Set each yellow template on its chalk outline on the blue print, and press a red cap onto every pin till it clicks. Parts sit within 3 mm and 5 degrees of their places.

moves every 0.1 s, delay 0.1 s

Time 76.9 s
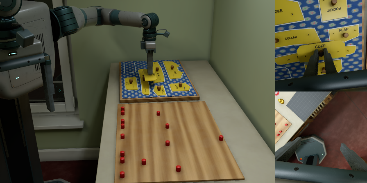C525 R433588409500600500420500440128e366546363 L513649631501600499504499400017e444584676

L460499581e432509501
L460499581e439506498
L460499580e443501497
L461500578501499500500e451498496
L463502574e458499495
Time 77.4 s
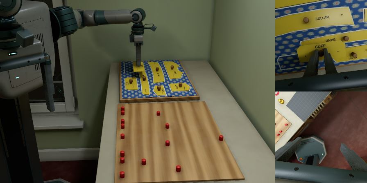C525 R433589409500600500420500440128e366546363 L499649663500600499505499400017e417587677

L467504566
L473507555
L480511539
L488513524
L493511512
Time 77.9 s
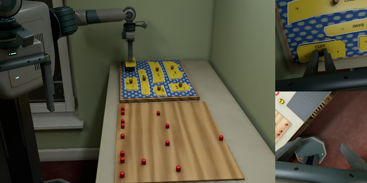C525 R433588409500600500420500440128e366546363 L488652685500600500505500400017e404587676

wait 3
L499499500
hold
hold
L499501500
L499504500
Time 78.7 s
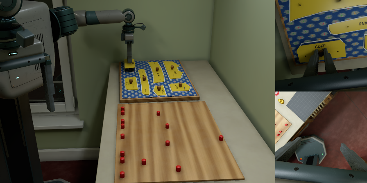C525 R433588409500600500420500439128e366546363 L487654688500600500505500400017e403587675

L499508500
L499510500e501506499
L499511500e499509498
L499511500
L499510500
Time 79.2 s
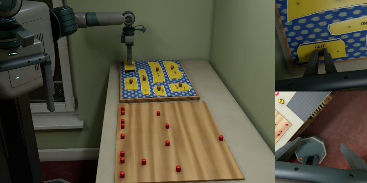C525 R433588409500600500420500439128e366546363 L487658688500600500505500400017e403589675

L499509500
hold
hold
hold
hold
hold
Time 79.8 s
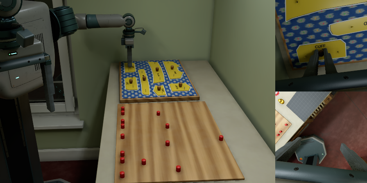C525 R433588409500600500420500440128e366546363 L487661688500600501505501400017e403591675

hold
L499500500
hold
hold
L498500500500500500510
L498500500500500500509
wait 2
L499494500
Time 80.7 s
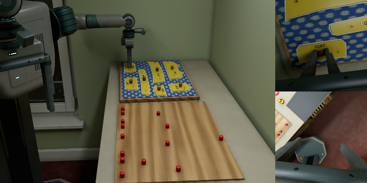C525 R433589409500600500420500440128e366546363 L487661688500600501505501400026e403591675

L499486500
L501479495
L503477487
L507480473e505495502
L511484455500499500500e509499502
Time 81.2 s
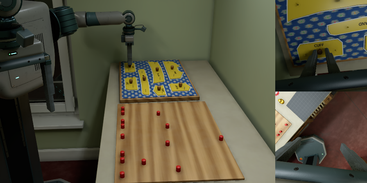C525 R433588409500600500420500440128e366546363 L488655686500600501505501400026e403588675

L515489438499498500500e515504502
L519493424499497500500e523505503
L520497416499497500500e530504504
L522498411499497500500e542504504
L522499410499497500500e549503504
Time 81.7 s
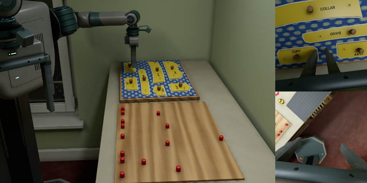C525 R433588409500600500420500440128e366546363 L494652660500600501508501400026e409589676

L522499409499496500500e559500503
L522499409e568496501
L522499409499497500500e577490498
L522499409499497500500e586485493
L522499409499496500500e594479486
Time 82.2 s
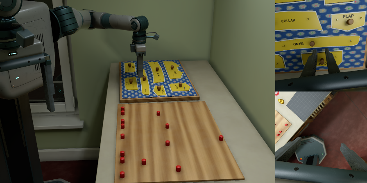C525 R433588409500600500420500439128e366546363 L503652625500600501513501401026e432588677

L523499409
L523498409499497500500
L522498409499497500500
L522499408499496500500
L522500409498496500500
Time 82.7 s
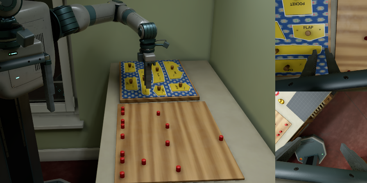C525 R433588409500600499420500439128e366546363 L511652590500600501517501401026e471576667

L521502410
L520505417498497500500
L517508427
L513512443499498500500
L509515461
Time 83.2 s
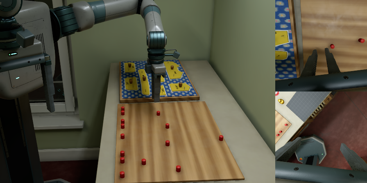C525 R433589409500600500420500439128e366546363 L519654558500600501521501402026e506561640

L505514477
L502509489499499499500
hold
L500501499
hold
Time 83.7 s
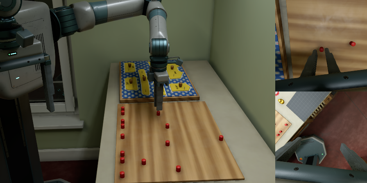C525 R433588409500600500420500439128e365546363 L520658550500600500522500403026e514560629

L500499500499500500500
hold
hold
L499499500
L499503500
L500509500
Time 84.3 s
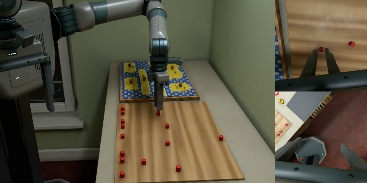C525 R433589409500600500420500440128e365546363 L520658550500600500522500403026e513561629

L500514500
L500516500
L499514500
L499510500
L499506500
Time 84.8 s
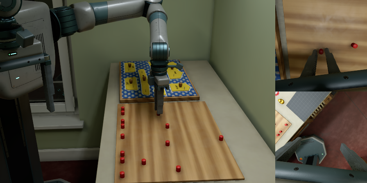C525 R433589409500600500420500440128e365546363 L521663549500600500522500403026e514563628

L499503501
L499501501501500500475
hold
hold
hold
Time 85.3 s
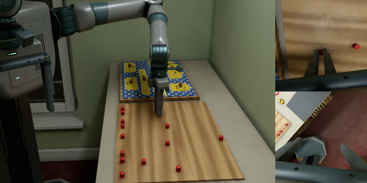C525 R433589409500600500420500439128e365546363 L521665550500600500522500403014e515563627

L499495500
L499486500
L500476504
L501468511499498500500
L503467527500495500500
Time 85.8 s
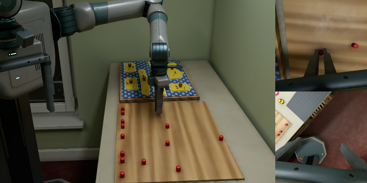C525 R433589409500600500420500439128e365546363 L521662550500600500522500403014e514562628

L506470547500491500500
L508478566500488500500
L510486579500485500500
L511493587500483500500
L511497590501482500500
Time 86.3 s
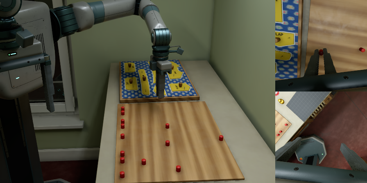C525 R433589409500600500420500439128e365546363 L524651567500600499533499406014e499564647

L511498591501482500500
L511499592501482500500e437526537
L511499592501482500500e440527531
L511500592501482500500e445526525
L511500592501482500500e454521518
